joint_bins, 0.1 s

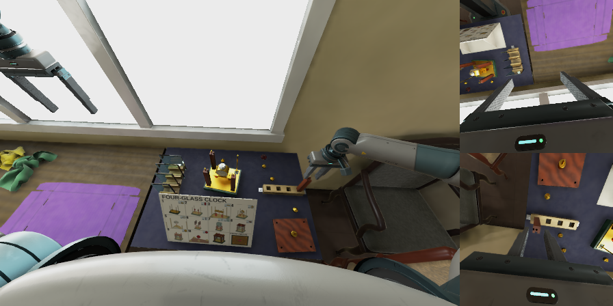R joints 67 62 -92 114 -110 74 55, 490 -359 980, 0 0 -100, -1 100 0, 42. L joints 131 75 -120 99 101 -98 22, 510 553 1307, 0 0 -100, 0 100 0, 128. Torso joints 920. Base. Camera 128 6 1636, 58 4 -81, 7 -100 0

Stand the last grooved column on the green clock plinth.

124 126 127 124 125 125 128 83 128 128 128 128 128 128 128 255 128 128 128 128
